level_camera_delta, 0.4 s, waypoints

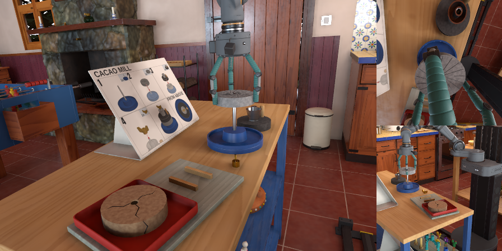R 130 190 793, 1 100 0, 88 -1 47, 122. Camera 334, -2 32 95, 100 7 0

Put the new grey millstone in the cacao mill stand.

R500569500500500500490
